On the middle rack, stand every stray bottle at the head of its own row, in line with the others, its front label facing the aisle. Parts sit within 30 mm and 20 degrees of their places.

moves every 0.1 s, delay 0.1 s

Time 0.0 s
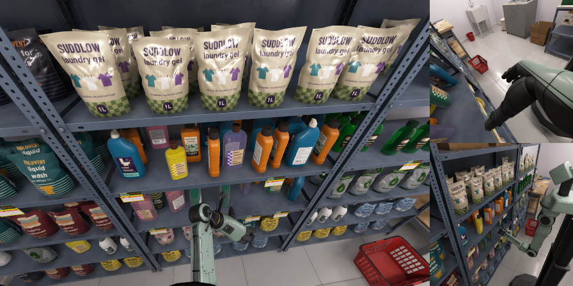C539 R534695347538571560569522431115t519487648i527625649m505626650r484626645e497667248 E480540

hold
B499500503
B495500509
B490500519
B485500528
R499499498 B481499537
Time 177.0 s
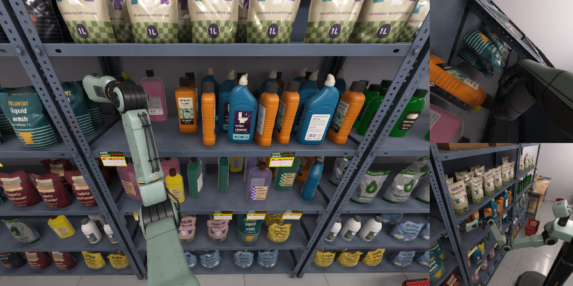C531 R406534415483496598401500483062t520516648i531597650m509597650r487549580e463607326 E500531

R497501526500502500500
R496500529t500503500i500498500m500498500
R497500526500501500500t500506500i500495500m500495500
R498499521t500510500i500492500m500492500
R498499513501501500500t500511500i500490500m500490500
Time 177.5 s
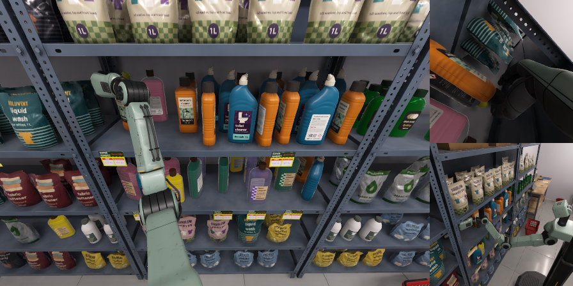C531 R404534429486497599401500486055t520519648i531593650m509594650r487549580e464600329 E500531

R499499506t500510500i500489500m500489500
R499500502500500500500t500509500i500489500m500489500
Rt500501500i499500500m499499500
Rt501514497i499497499m499497498r500500497
Rt502525493i499492497m499492496r500500496
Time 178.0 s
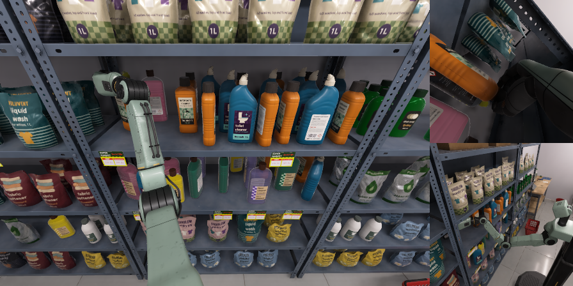C531 R404534432486496599401500486039t520526649i531585650m508584650r487549580e464598329 E500531

Rt502526492i499488497m500489495
Rt502528492i499484496m500485495r500500497
R500499500t502527492r500500497
R500496500r500500497
R500493500i498485497r500501497
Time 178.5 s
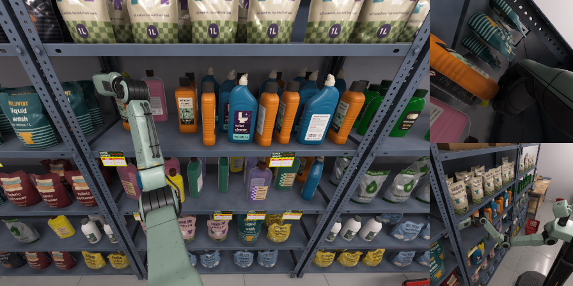C531 R404534432486496599401500486036t520529648i531584650m509584649r487549574e464598329 E500531

R501491498r500501497
R502490494
R502492488r500501497
R503493483
R503496477
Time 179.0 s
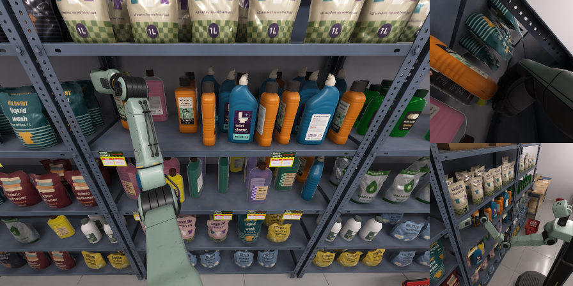C531 R404531429486496599401500486036t522529648i531584650m509584649r487550569e463597329 E500531

R504497472t499528492r500501498
R506497465
R508497459
R511498454
R513498452500501500500
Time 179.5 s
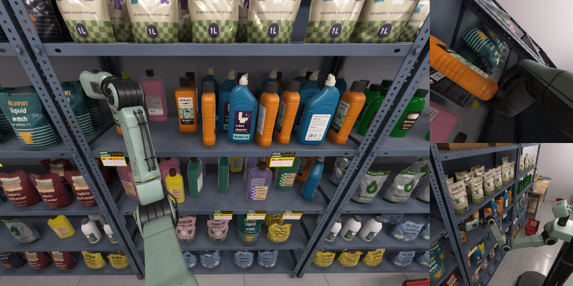C531 R407531410486496599401500486036t521529648i531584650m509584649r487551567e462605325 E500531

R516498453
R518497455500502500500
R522498461500503500500
R525498467500504500500
R529498475499504500500
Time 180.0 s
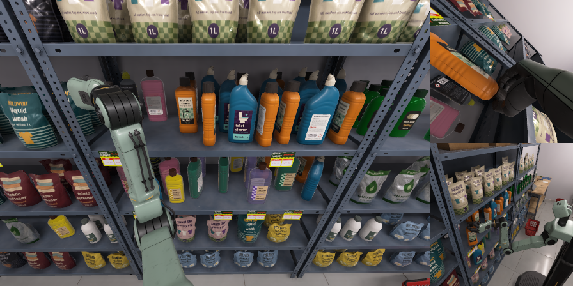C531 R417531386489496599401500489036t521529648i531584650m509584649r487551567e460613321 E500531

R533497483500504500500
R536497492500505500500
R538498500500505500500
R538498509500505500500
R536498515500505500500
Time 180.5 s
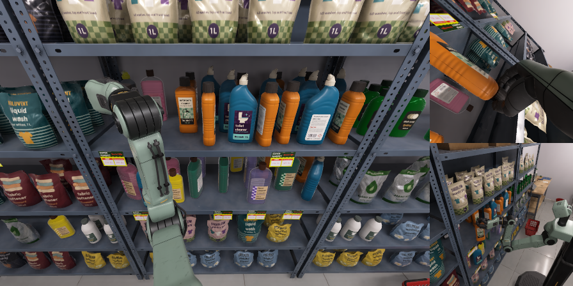C531 R436531381497496600400500497036t521529648i531584650m509584649r487551567e467614324 E500531

R533498518500504500500
R530498520500504500500
R525498519t498528492m499487496
R519498517500502500500
R513498514
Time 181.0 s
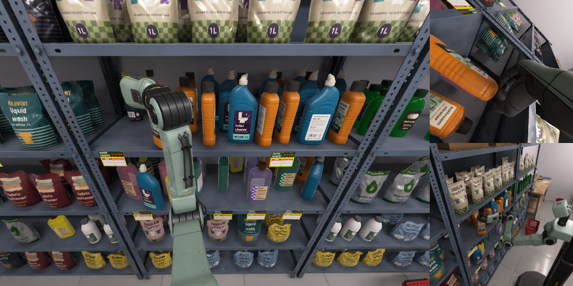C531 R453531391504496600400500504036t520529648i531584650m509584650r487551567e481613329 E500531

R509499511501501500500
R505501507
R502503503
R501504500
R501504499
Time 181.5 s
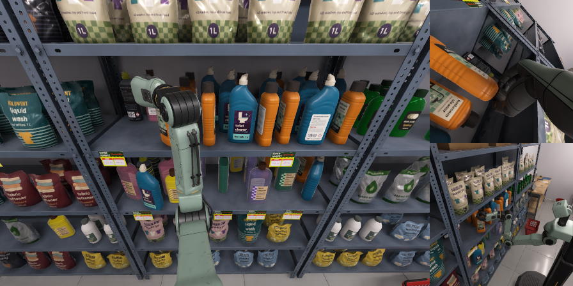C531 R456532396505496600400500505036t520529648i531584650m509584650r487551567e486614329 E500531

R500504499
R500504499t500521494i499489497m499490497
Rt500507498i500496499m500496499
R499501500t501500500i500501500m501500500
Rt501500500m500501500
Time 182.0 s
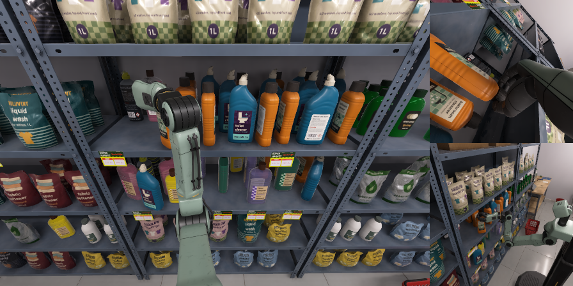C531 R456534396505495600400500505037t520528648i531584650m509584650r487551567e486617328 E500531

Rt500501500i500501500
Rt500501500i500501500m500501500
Rt500498500i500504500m500503500
Rm500504500
Rt500498500m500502500
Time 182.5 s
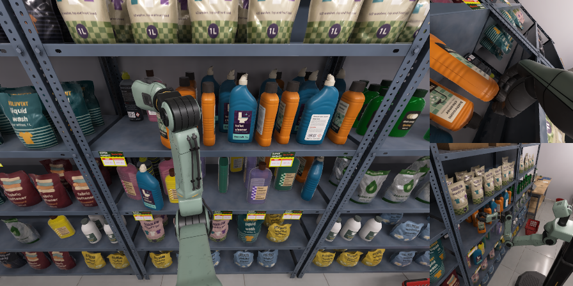C531 R456534396505496600400500505043t519525649i531587650m509587650r487551567e486617328 E500531

hold
Rt501498500i500502500m500501500r500499501
Rt501494500i500505500m500505500r500498506
Rt500490500i500508500m499508500r500498509
Rt500493500m499507500r500498509
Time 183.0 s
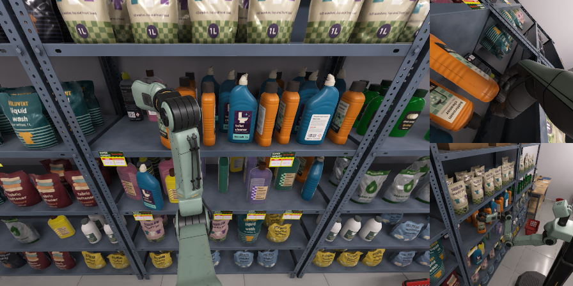C531 R456534396505496600400500505053t520520649i531592650m509592650r487550571e486617328 E500531

Rr500499506
Rr500500504
Rr500500502
hold
hold
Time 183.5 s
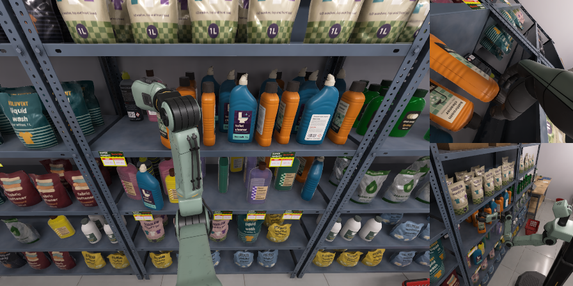C531 R456534396505496600400500505063t520514649i531597650m508597650r487548579e486617328 E500531

R500500498
R500500494
R500501487
R501501481500499501500
R501500475
R501500472499499500500
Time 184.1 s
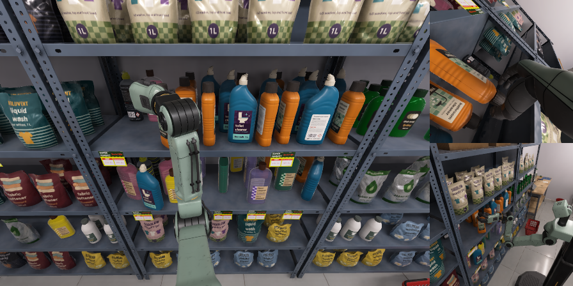C531 R456534391504495600400500504064t520514649i531597650m508597650r487548579e486618327 E500531

R500500473
R499499478500498500500
R500499486
R501499493
R500500497
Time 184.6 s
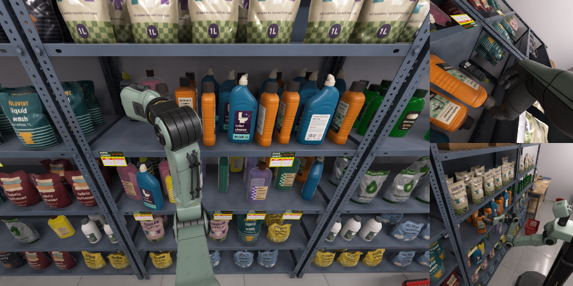C531 R456534378502496600400500502064t520514649i531597650m508597650r487548579e485617328 E500531

hold
hold
hold
R497499502t500502500i500498500m500498500
R492499504t500501500i500499500m500499500
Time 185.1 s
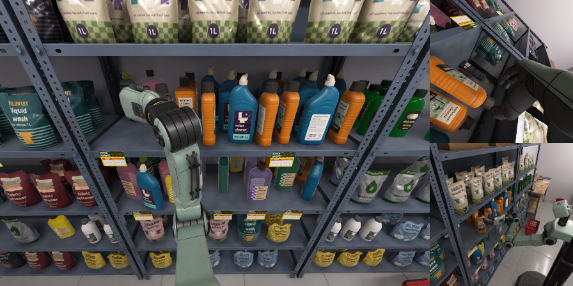C531 R456534377502496600400500502064t520514649i531597650m508597650r487548579e484617328 E500531

R483500509t500509500i499496500m500496500r500500499
R474500513t500501500i500499500m500498500r500500501
R466500518500501500500t500502500i500499500
R461500520i500499500m500499500r500500501
R457500521
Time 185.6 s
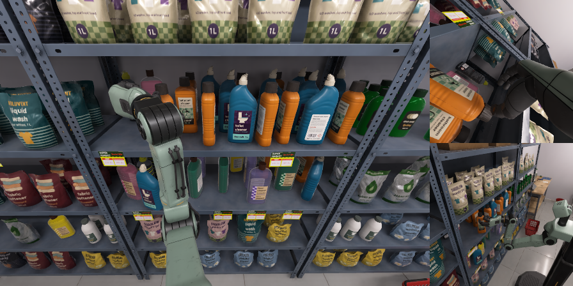C531 R445534384502496600400500502057t520518649i531595650m508594650r487548580e474617325 E500531

R456500523
R457500528
R460500532
R466500538
R472500544
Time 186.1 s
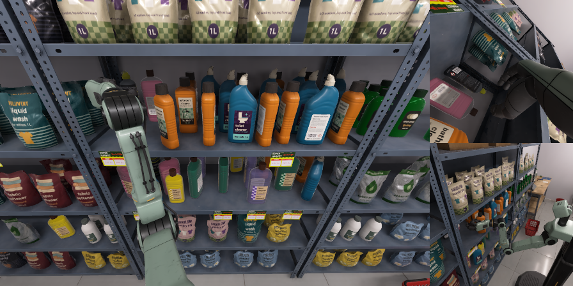C531 R421534399503497600400500503056t520519649i531594650m508593650r487548580e461614321 E500531

R479500548
R482500549500498500500
R484500549
R485500547501498500500
R487500540
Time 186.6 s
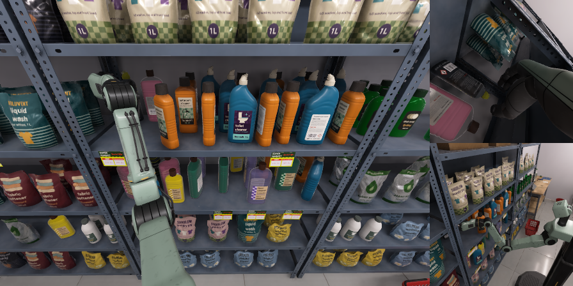C531 R408534425502497600400500502056t520519649i531594650m508593650r487548580e459603325 E500531

R490500532
R494500521
R497499511
R500499504
R501499501500499500500
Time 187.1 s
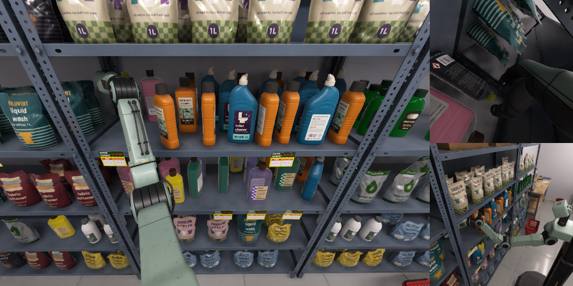C531 R403534440501496600400500501056t520519649i531593650m508593650r487548580e459593329 E500531

hold
hold
R499500503
R498500506
R497500512
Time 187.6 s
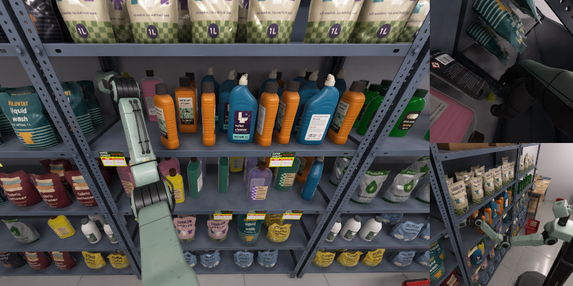C531 R403534441500496600400500500056t520519649i531593650m508593650r487548580e460592329 E500531

R495500519
R494501524
R493500526t500502500i500498500m500498500
R494499524500499500500t500505500i500494500m500494500
R496499519t500508500i500491500m500491500
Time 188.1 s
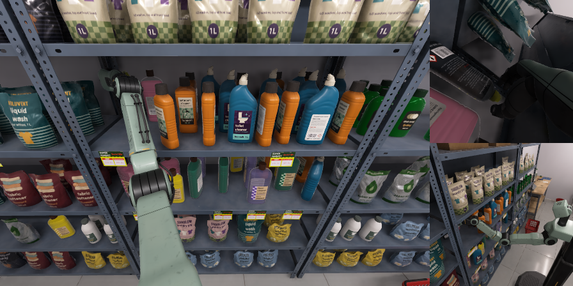C531 R400535452500496600400500500055t520519649i531593650m508593650r487548580e460582331 E500531

R499499513t499510500i500490500m500490500
R500499507t499511500i500489500m500489500
R499500503t500510500m500495500
Rt500509500i500501500m500494500
Rt501504499i499496499m500497499r500500499
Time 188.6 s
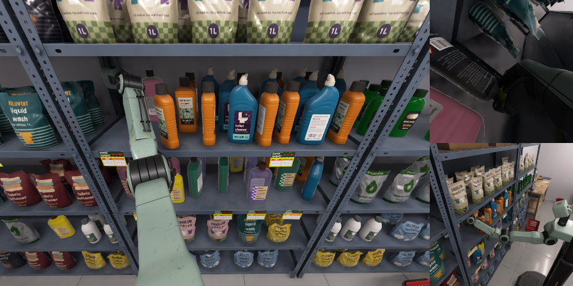C531 R399534458499496600400500500030t519531649i531580651m508579650r487548580e461572333 E500531

R501500500t501513496i499490497m500491497r500500497
Rt502523492i498483496m499486494r500500496
Rt503527491i498484496m499486494
Rt502526492r500500496
R501496500t501520495i499488497m500490496
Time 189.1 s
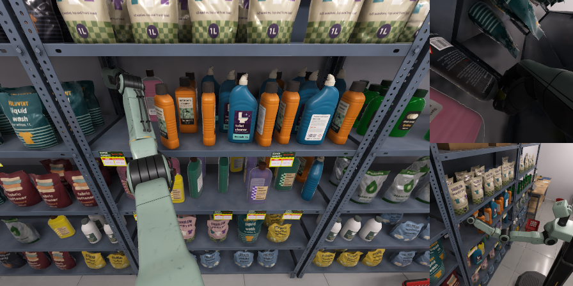C531 R399534458499496600400500499026t520533648i530579650m508577650r487548576e461573333 E500531

R501493500r500500497
R501490498t501521494m499489496r500501497
R501489494t501525492i498486496m499488495r500501497
R502491489501499501500t501528491i498485495m499486494r500501497
R503495486t502529490i498484495r500501497
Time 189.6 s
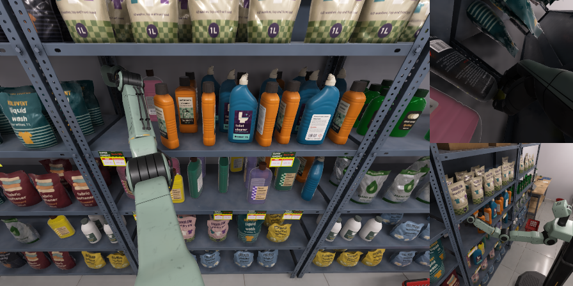C531 R399532457499497600400500499027t520532649i531579650m508577650r487549571e461571332 E500531

R504496482500499500500
R504496477r500501498
R506497471501499500500
R506498466501498500500
R507498463500498500500
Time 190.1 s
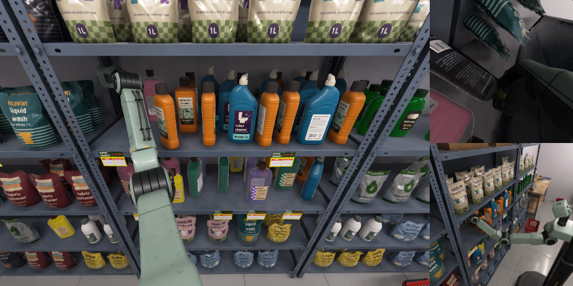C531 R401531446497496600400500497026t521533648i532578650m509577650r487551568e461584331 E500531

R507497461500498500500
R508497460501497500500
R508497460500497500500
R508498460500497500500
R508498459500497500500
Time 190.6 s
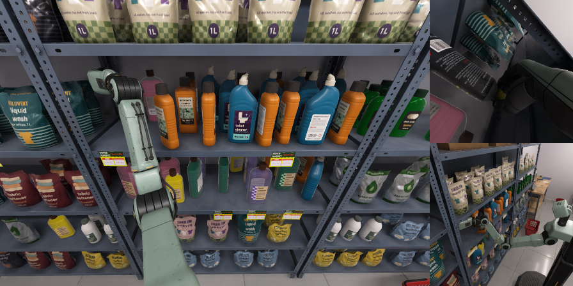C531 R405531425492496600400500492026t521533648i532578650m509577650r487551568e461599327 E500531

R509498460500497500500
R510497461500497500500
R512498461500497500500
R512499461500497500500
R512498461500496500500t500528490r500501500
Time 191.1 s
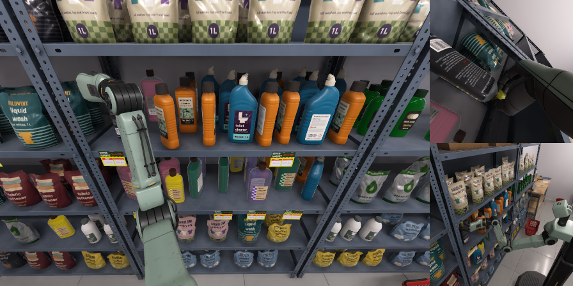C531 R410531403486496599401500486026t521533648i532578650m509577650r487551568e461609324 E500531

R513498461500496500500
R514498462500496500500
R515499464500495500500
R515500467500495500500
R515502469499496500500
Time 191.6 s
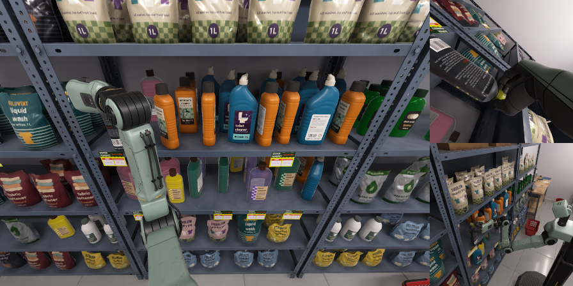C531 R417531382478496597403500478026t520533648i532578650m509577650r487552568e464614323 E500531

R516504472499496500500
R518506476500496500500
R520510481500496500500
R521513485500496500500
R522516489500496500500
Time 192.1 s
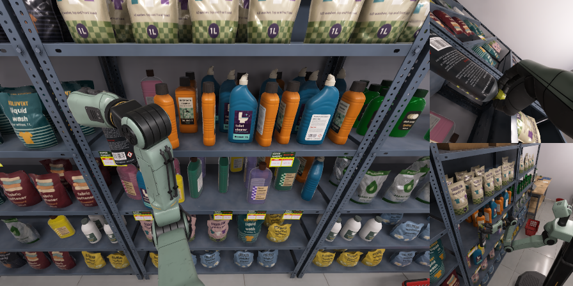C531 R426535367470496595405500470026t520533648i532578650m509577650r487552568e472618323 E500531

R524519492500496500500
R526522494500496500500
R527523496500497500500
R528525499500497500500
R529527500500496500500
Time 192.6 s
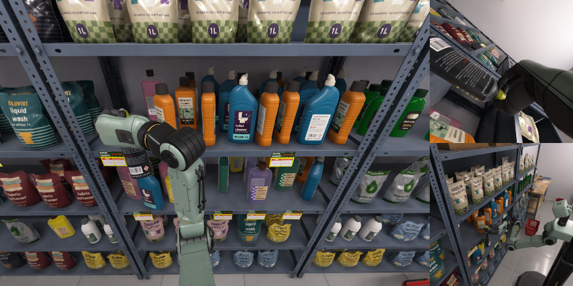C531 R439547362464496593407500464026t520533648i532578650m509577650r487552568e488630320 E500531

R529527500500496500500
R530527500500497500500
R530527501500497500500
R529527501500496500500
R529527502500496500500
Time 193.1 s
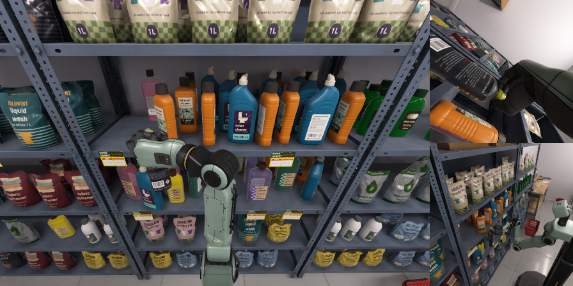C531 R455562362457496590410500457026t520533648i532578650m509577650r487552568e507644308 E500531

R529527503500497499500
R529527504499497499500
R529526504499497500500
R530526505500497500500
R530526507500497500500
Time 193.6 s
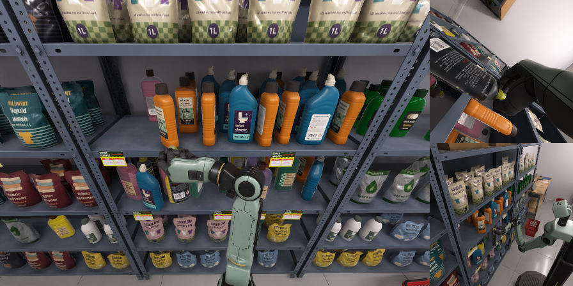C531 R471578364451496587413500451026t520533648i532578650m509577650r487552568e517653294 E500531

R529526508500498500500
R529525509500498499500
R529524509500497499500
R529524510500498500500
R528523511500498500500
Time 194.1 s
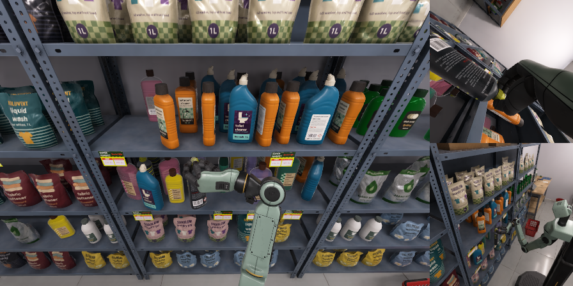C531 R488593368446496584416500446026t520533648i532578650m509577650r487552568e523657287 E500531

R525520510
R521517509500499500500
R518514508499499500500
R514511506499499499500
R511508504500499499500t502528491
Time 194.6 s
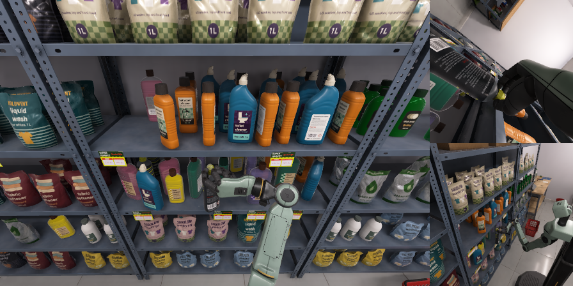C531 R501605373443496582418499443026t520533648i532578650m509577650r487552568e527656285 E500531

R507504503
R504501502
hold
hold
hold
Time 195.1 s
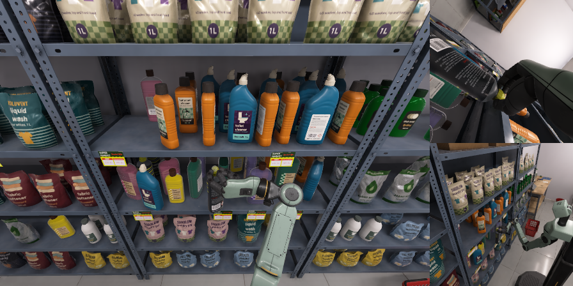C531 R505608375442496581419500442026t520533648i532578650m509577650r487552568e529655286 E500531

R500499499
hold
R500499499
hold
hold
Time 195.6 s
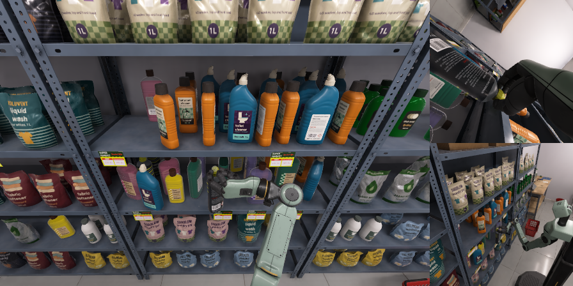C531 R505608375442496582418500442026t520533648i532578650m509577650r487552568e529656286 E500531

hold
hold
R501500500
R502501501
R504502504
